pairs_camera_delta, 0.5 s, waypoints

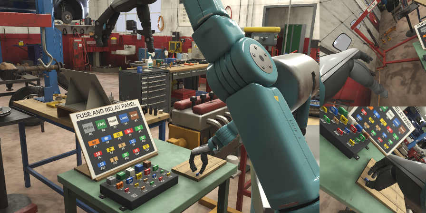R 169 281 1312, -6 95 29, -75 -24 62, 18, tips 15 30 125, 24 63 126, 6 63 125. L -77 -142 675, -11 96 26, 97 16 -16, 96, tips 15 12 123, 21 -106 124, 4 -106 125. Base. Camera 639, 2 -97 -25

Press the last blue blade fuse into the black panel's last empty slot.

R: position x=+0 y=+11 z=+4 grip=-16 thumb thumb_x=+1 thumb_y=+9 thumb_z=+0 index index_x=+0 index_y=-9 index_z=+0 middle middle_x=+0 middle_y=-7 middle_z=+0 | L: position x=+0 y=+0 z=+0
